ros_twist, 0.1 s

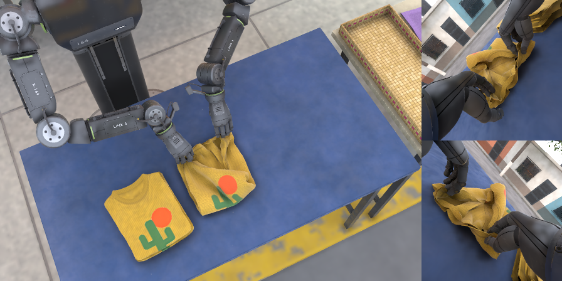R 445 96 812, 7 3 -100, 94 34 8, 0, tips 16 39 103, 19 51 107, 7 48 106, -11 40 102, -24 42 92. L 404 230 819, 4 -1 -100, -98 17 -4, 36, tips 13 -15 104, 18 -64 105, 3 -64 105, -11 -64 102, -23 -65 92. Base. Camera 1100 -58 2268, -41 15 -90, 42 90 -4

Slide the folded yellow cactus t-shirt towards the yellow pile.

right_twist: {linear: {x: 0.000, y: 0.000, z: 0.000}, angular: {x: 0.00, y: 0.00, z: 0.00}}
right_gripper: {position: 0.000}
right_thumb: {thumb_x: 0.000, thumb_y: 0.000, thumb_z: 0.000}
right_index: {index_x: 0.000, index_y: 0.000, index_z: 0.000}
right_middle: {middle_x: 0.000, middle_y: 0.000, middle_z: 0.000}
right_ring: {ring_x: 0.000, ring_y: 0.000, ring_z: 0.000}
right_little: {little_x: 0.000, little_y: 0.000, little_z: 0.000}
left_twist: {linear: {x: 0.032, y: 0.014, z: 0.164}, angular: {x: -0.04, y: -0.13, z: 0.00}}
left_gripper: {position: 0.036}
left_thumb: {thumb_x: 0.000, thumb_y: 0.000, thumb_z: 0.000}
left_index: {index_x: 0.000, index_y: 0.000, index_z: 0.000}
left_middle: {middle_x: 0.000, middle_y: 0.000, middle_z: 0.000}
left_ring: {ring_x: 0.000, ring_y: 0.000, ring_z: 0.000}
left_little: {little_x: 0.000, little_y: 0.000, little_z: 0.000}
cmd_vel: {linear: {x: 0.000, y: 0.000}, angular: {z: 0.00}}
